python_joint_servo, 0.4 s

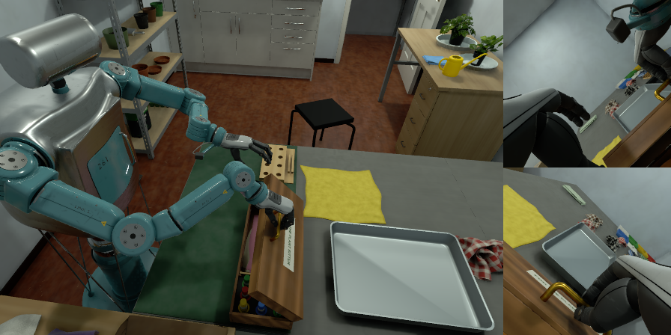R joints 67 9 -47 68 22 -77 39, 670 -92 198, 4 0 -100, 100 0 4, 0, tips 14 40 123, 17 52 125, 4 52 124. L joints 60 34 -66 117 -4 -75 69, 581 98 257, 57 -5 -82, -81 7 -58, 76, tips 15 -2 124, 21 -92 126, 4 -92 125. Torso joints 308. Base. Camera 666 -685 927, -10 75 -66, 99 13 0
right.servo_j([1.177, 0.157, -0.822, 1.185, 0.380, -1.343, 0.676])
right.gripper.move(0.000)
right.move_thumb(0.014, 0.040, 0.123)
right.move_index(0.017, 0.052, 0.125)
right.move_middle(0.004, 0.052, 0.124)
left.servo_j([1.044, 0.586, -1.156, 2.046, -0.069, -1.304, 1.213])
left.gripper.move(0.076)
left.move_thumb(0.015, -0.002, 0.124)
left.move_index(0.021, -0.092, 0.126)
left.move_middle(0.004, -0.092, 0.125)
torso.move(0.308)
base.move(0.000, 0.000, 0.000)

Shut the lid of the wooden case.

right.servo_j([1.080, 0.240, -0.862, 1.411, 0.316, -1.369, 0.782])
right.move_thumb(0.016, 0.059, 0.115)
right.move_index(0.020, 0.039, 0.119)
right.move_middle(0.005, 0.047, 0.121)
left.servo_j([1.071, 0.660, -1.086, 2.244, 0.161, -1.542, 1.170])
left.move_thumb(0.015, -0.001, 0.124)
left.move_index(0.021, -0.092, 0.125)
